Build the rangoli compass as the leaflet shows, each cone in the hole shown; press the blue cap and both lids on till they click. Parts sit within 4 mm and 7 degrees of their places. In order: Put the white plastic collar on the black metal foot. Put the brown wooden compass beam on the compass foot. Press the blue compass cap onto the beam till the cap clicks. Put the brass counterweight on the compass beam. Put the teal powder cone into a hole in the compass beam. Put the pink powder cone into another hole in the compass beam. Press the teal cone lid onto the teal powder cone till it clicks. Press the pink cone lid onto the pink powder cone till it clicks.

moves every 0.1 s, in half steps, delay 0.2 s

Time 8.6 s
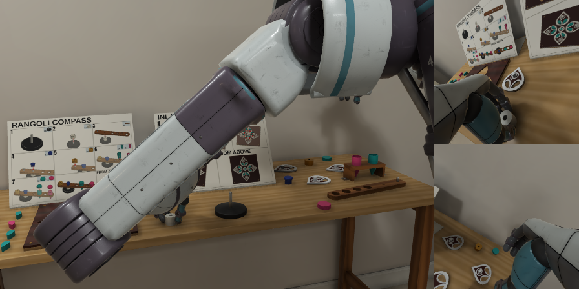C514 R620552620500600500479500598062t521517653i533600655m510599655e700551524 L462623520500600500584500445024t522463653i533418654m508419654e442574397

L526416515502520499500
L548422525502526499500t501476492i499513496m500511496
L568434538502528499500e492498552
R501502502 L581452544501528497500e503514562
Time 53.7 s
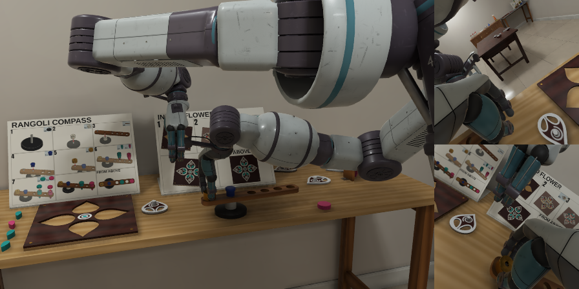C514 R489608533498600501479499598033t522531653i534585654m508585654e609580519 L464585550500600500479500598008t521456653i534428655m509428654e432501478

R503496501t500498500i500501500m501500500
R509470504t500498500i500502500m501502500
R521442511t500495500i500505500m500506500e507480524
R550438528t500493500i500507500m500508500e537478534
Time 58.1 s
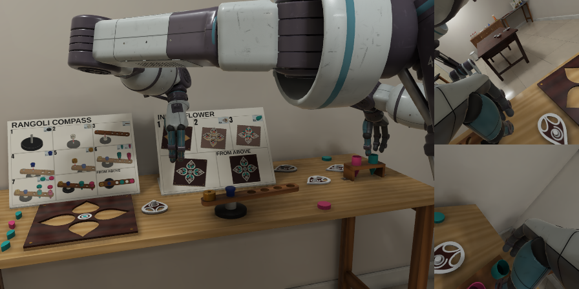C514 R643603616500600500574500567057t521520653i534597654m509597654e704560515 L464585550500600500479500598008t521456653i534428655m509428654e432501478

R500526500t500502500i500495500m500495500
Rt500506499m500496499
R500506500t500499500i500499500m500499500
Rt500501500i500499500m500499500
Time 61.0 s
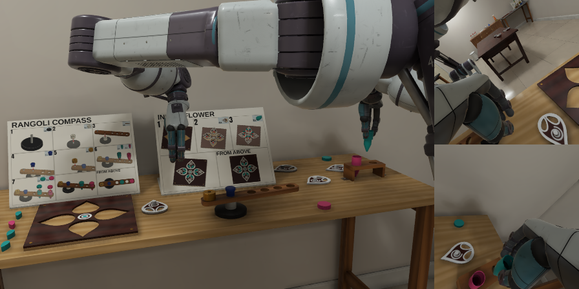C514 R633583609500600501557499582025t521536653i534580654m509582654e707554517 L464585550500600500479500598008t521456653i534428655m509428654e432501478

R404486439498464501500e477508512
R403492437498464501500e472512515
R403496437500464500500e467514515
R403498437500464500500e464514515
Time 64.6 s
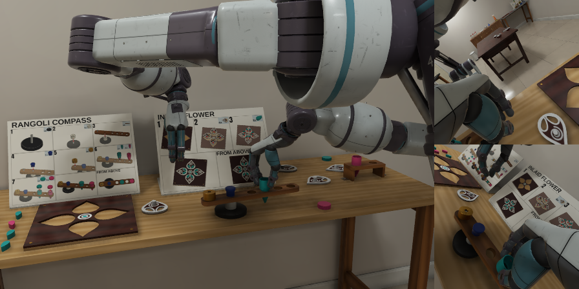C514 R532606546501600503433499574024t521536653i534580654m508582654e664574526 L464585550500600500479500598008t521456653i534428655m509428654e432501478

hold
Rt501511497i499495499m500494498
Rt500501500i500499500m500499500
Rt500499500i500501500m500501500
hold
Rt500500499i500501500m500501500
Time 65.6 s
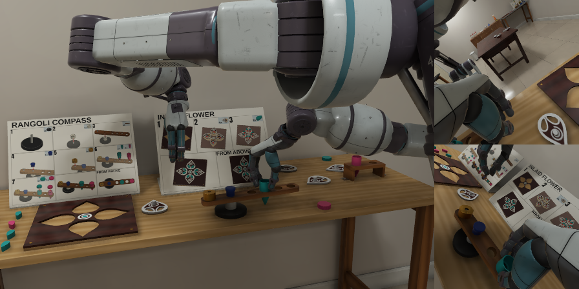C514 R532607546501600503433498574030t521533652i534582654m508584655e664575525 L464585550500600500479500598008t521456653i534428655m509428654e432501478

Rt500497500i500503500m500502500
Rt500499500
hold
R504482502500502500500t500497500i500503500m501502500
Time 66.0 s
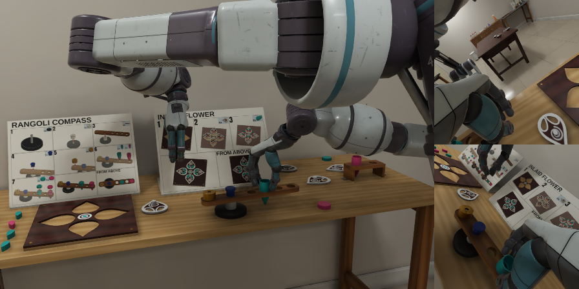C514 R532607546501600503433498574043t521527653i534590654m508590655e664574525 L464585550500600500479500598008t521456653i534428655m509428654e432501478

R508450505500506500500t500493500i500506500m501506500
R529436520500512500500t500492500i500508500m500508500
R558448542500520500500e538472512
R585468563500528500500e562472502
R596480568500530500500e569476493
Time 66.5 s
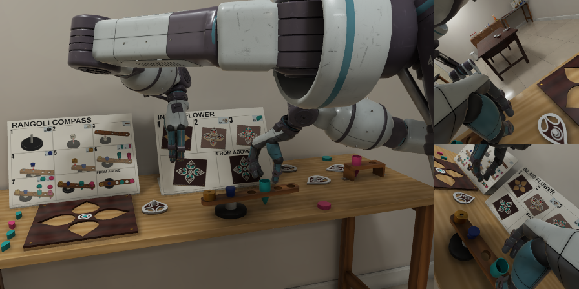C514 R534599547501600503436498577054t521521653i534595655m509595655e665572527 L464585550500600500479500598008t521456653i534428655m509428654e432501478

R597488567498530501500e569482486
R596494568500530500500e568482484
R594496569500530500500e564480482
R594496569500530500500e560480482
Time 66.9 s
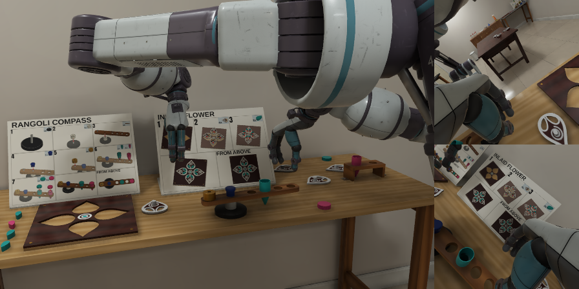C514 R553594560500600502453498588059t521518653i534598654m509598655e678568526 L464585551500600500479500598008t521456653i534428655m509428654e432501478

R596498568500530500500e557480482
R597500567499530498500e554482481
R596500568500530500500e551478483
R596500568500530500500
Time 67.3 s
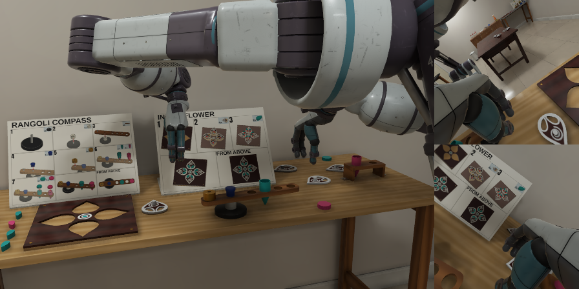C514 R573594574500600502473499596059t521518653i534598654m509598655e691564522 L464585550500600500479500598008t521456653i534428655m509428654e432501478

R596500568500530500500
R596500568500530500500
R596504568502530499500e534480486
R596506568501530497500e531478490
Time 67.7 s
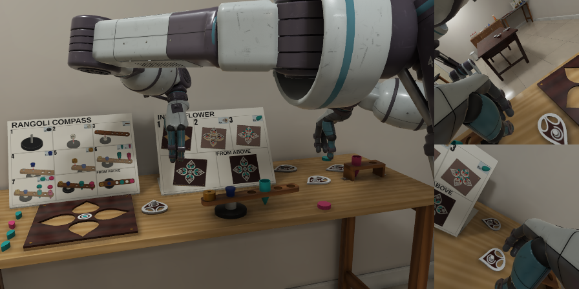C514 R593594587500600501494499600059t521518653i534598654m509598655e701560518 L464585550500600500479500598008t521456653i534428655m509428654e432501478

R594508569499530498500
R596514568500530500500
R584520561502526499500
R566526546502522499500
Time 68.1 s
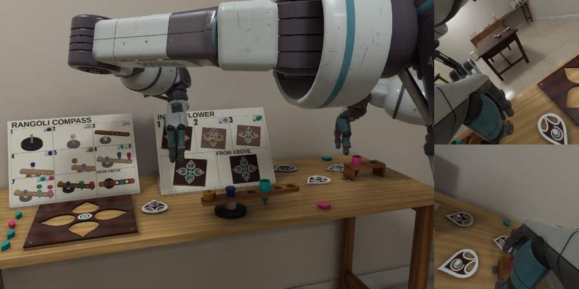C514 R612595601500600500515500599059t521518653i534598654m509598655e707556515 L464585550500600500479500598008t521456653i534428655m509428654e432501478

R541524529502514499500
R519514512
R504504502502502499500
hold
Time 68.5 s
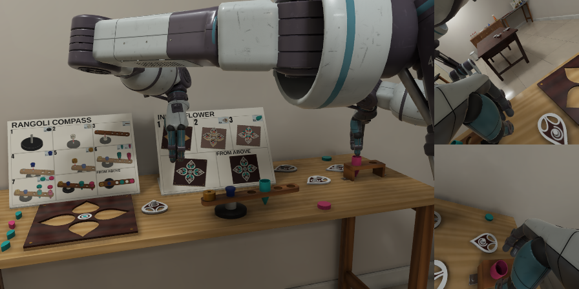C514 R627600611500600500530500595059t521518653i534598654m509598655e709556513 L464585551500600500479500598008t521456653i534428655m509428654e432501478

hold
hold
R496510498e499498503
R493520497498500501500t501503500i500498500m500498500
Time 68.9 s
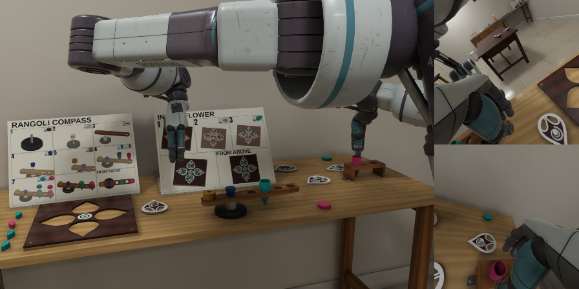C514 R627600611500600500531500595059t521518653i534598654m509598655e709556513 L464585550500600500479500598008t521456653i534428655m509428654e432501478

R495526499i500499500m500499500
R497526502t501508499i499497500m500497499
R498528501t500503500m500497500
R499526498t500499500i500499500m500499500
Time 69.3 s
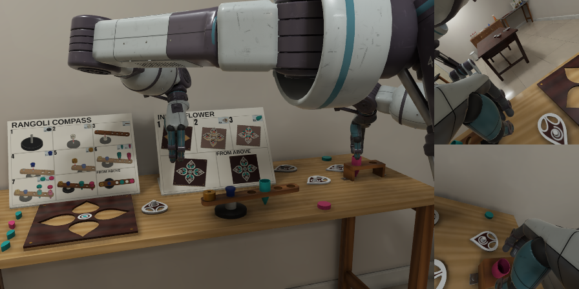C514 R626603611500600499531501595056t521520653i534597655m509597655e709557513 L464585550500600500479500598008t521456653i534428655m509428654e432501478

R499516498t500508499i500495499m500495499
Rt500499500i500499500m500499500
Rt500500501
Rt500506500i500496500m500496500
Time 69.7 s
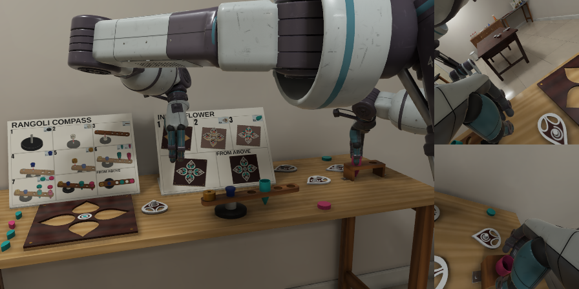C514 R626608611500600499531501595050t522524653i534594654m509594654e708559512 L464585550500600500479500598008t521456653i534428655m509428654e432501478

Rt500500501i500499500m500499500
Rt500503500i500496500m500496500
Rt499503500i500495500m500495500
Rt500508500i500491500m500491500
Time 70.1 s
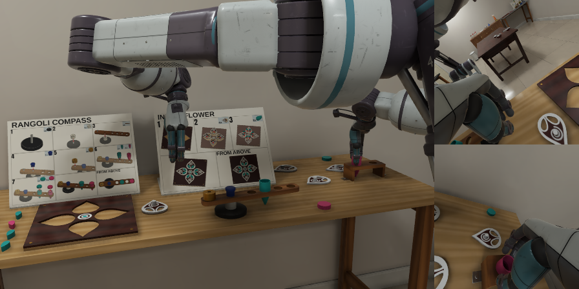C514 R626608611500600500531500595042t522529653i533591654m509591654e708559512 L464585550500600500479500598008t521456653i534428655m509428654e432501478

Rt500509500i500490500m500489500
Rt500504500i500496500m500496500
Rt500499500i500496500m500501500
Rt501510497i500497499m500496498
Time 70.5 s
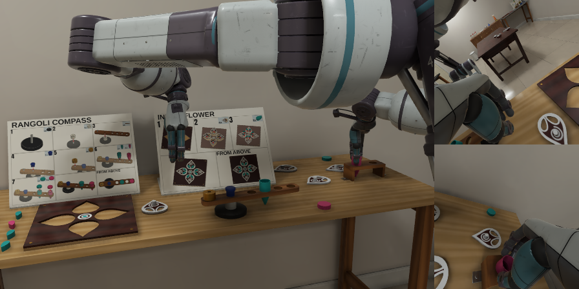C514 R626608611500600500531500595029t522533654i533583654m509583654e708559512 L464585550500600500479500598008t521456653i534428655m509428654e432501478

Rt502521494i499492498m500490497
Rt502522493i499492497m500489496
Rt501518495
Rt501518495i499491497
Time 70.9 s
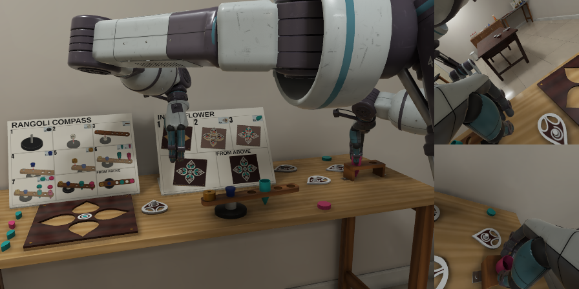C514 R626608611500600499531500595026t522535653i534581654m509583654e708559512 L464585550500600500479500598008t521456653i534428655m509428654e432501478

hold
hold
R500466500
R499430498500498500500
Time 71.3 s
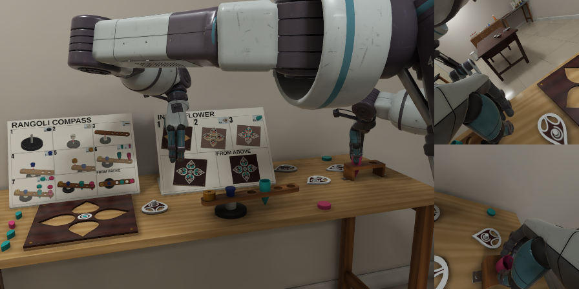C514 R626608611500600500531500595025t522536653i534581654m509582654e708559512 L464585550500600500479500598008t521456653i534428655m509428654e432501478

R485406488502492499500e509466515
R468412470502484499500t502520494i498491498m499489496e508468516
R442432451500478500500t502522494i498490498m499488496e501480513
R424458437500474500500t502524492i498489497m499487495
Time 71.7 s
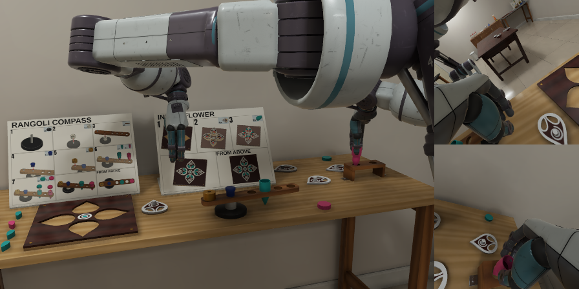C514 R625597610500600500529500596025t522536653i534581654m509582654e709555514 L464585551500600500479500598008t521456653i534428655m509428654e432501478

R414478428500472500500t502525492i498488496m500486495
R413488427500474500500t502524492m500487495
R412494425500474500500t502523493i498489497e472514512
R410498426500474500500e467514515
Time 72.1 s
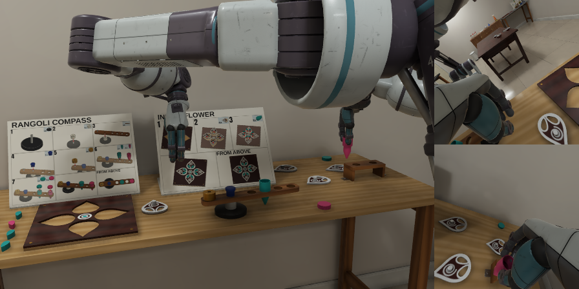C514 R611586599500600502512498599024t522536653i534580654m508582654e708554516 L464585550500600500479500598008t521456653i534428655m509428654e432501478

R411498428502472499500t502520494i499491498m500489496e465516516
R410502426500472500500t502522493i499489497m500488496e458522516
R412502425500474500500e456522515
R412502425500474500500t502521494i498490497e449522517
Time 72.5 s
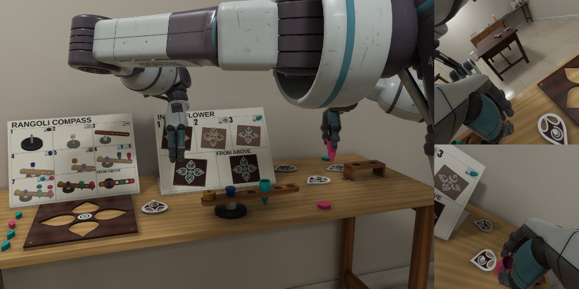C514 R593585584500600503493497600024t522536653i533581654m509582654e702557519 L464585550500600500479500598008t521456653i534428655m509428654e432501478

R412504425500474500500e448524518
R413506427500474500500e443524518
R413510427502472499500e441524515
R415516430502474499500t502520494i499491497m499489496e441524510
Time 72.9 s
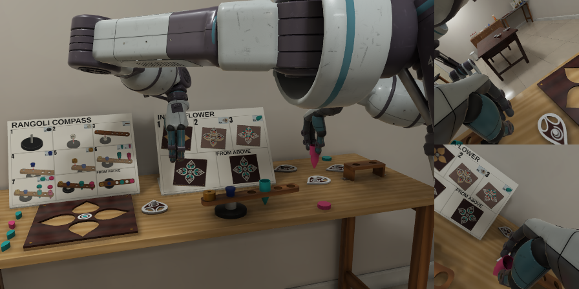C514 R574586569500600504475496597024t522536653i534580654m509582654e692562522 L464585550500600500479500598008t521456653i534428655m509428654e432501478

R431526441500478500500e453524503
R452530459500484500500
R476522480500490500500
R491508494
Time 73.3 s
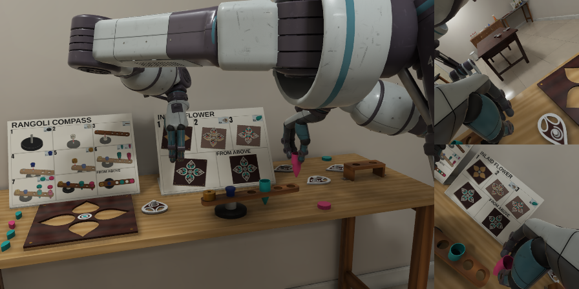C514 R557589555501600505458495591024t522536653i534580654m509582654e681567525 L464585550500600500479500598008t521456653i534428655m509428654e432501478

R500500500
R502500499498500501500
hold
hold
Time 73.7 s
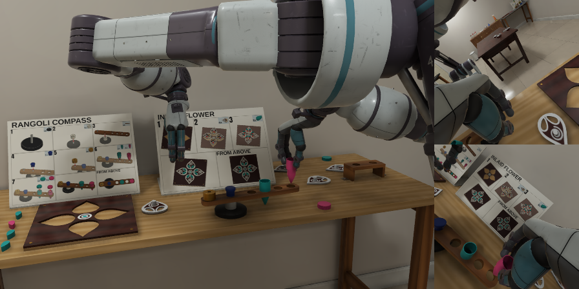C514 R554592552501600506454495589024t522536653i534580654m509582654e679568525 L464585551500600500479500598008t521456653i534428655m509428654e432501478

R497508499498500497500
R496518500497500495500
R496526500
R498530501
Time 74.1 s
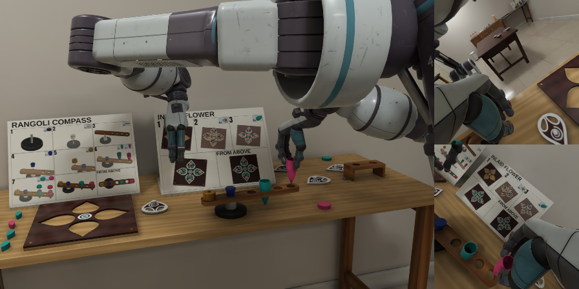C514 R554592552501600505454496589024t522536653i534580654m509582654e679569525 L464585550500600500479500598008t521456653i534428655m509428654e432501478

R500532500
R500532500
R500530500
R500530500e504504495
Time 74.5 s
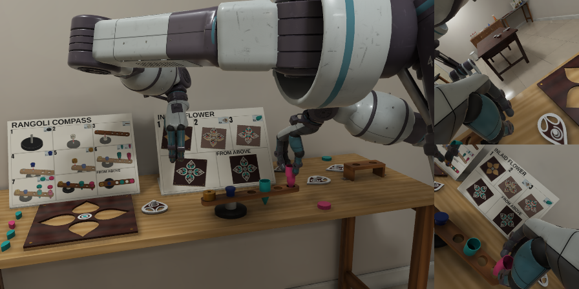C514 R554598552503600504454498589024t522536653i534580654m509582654e678571523 L464585550500600500479500598008t521456653i534428655m509428654e432501478

R500530500
R500528500
R500516500
hold
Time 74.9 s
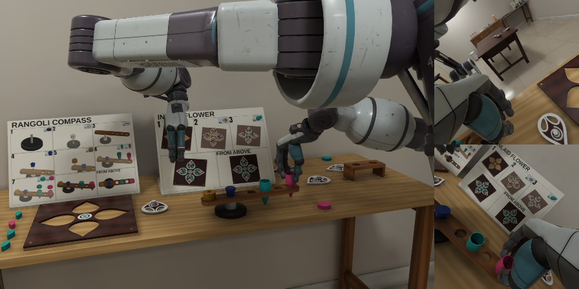C514 R554604552503600504454498589024t522536653i534580654m509582654e679572522 L464585550500600500479500598008t521456653i534428655m509428654e432501478

R500500500
hold
Rt501516496i498493498m500491497
Rt500505499i499498500m500497499
Rt500499500i500501500m500501500
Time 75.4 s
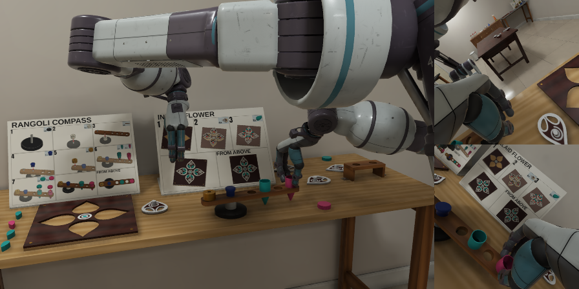C514 R554606552503600504454498589024t522536653i534580654m509582654e679573521 L464585550500600500479500598008t521456653i534428655m509428654e432501478

hold
Ri500501500m500501500
Rt500500499i500501500
Rt500498500i500503500m500503500
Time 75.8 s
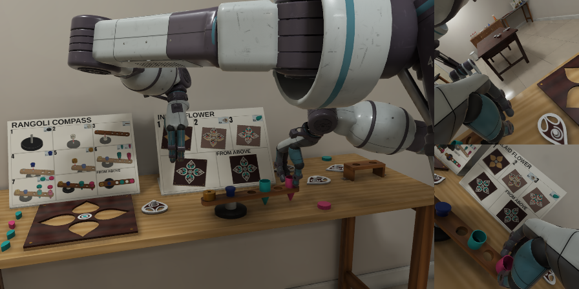C514 R554606552503600504454498589029t522534653i534582654m509584655e679573521 L464585550500600500479500598008t521456653i534428655m509428654e432501478

Rt500493500i500507500m500506500
Rt500492500m500506499
Rt500495500i500504500m500503500
R501494502
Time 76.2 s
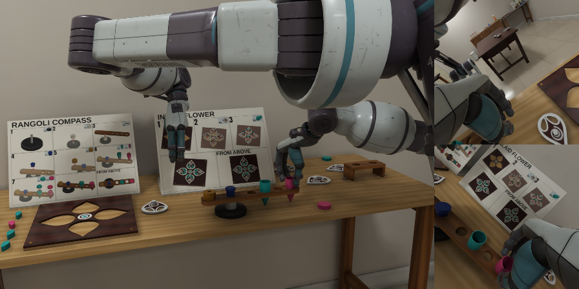C514 R554606552503600504454498589037t522530653i534587654m509588655e679573521 L464585550500600500479500598008t521456653i534428655m509428654e432501478

R504468507500504500500t500497500i500503500m500503500
R510442520500508500500t500494500i500507500m500506500
R524444551500518500500t500490500i500510500m500509500e503474520
R541466583501526502500t500491500i500508500m500508500e516472514
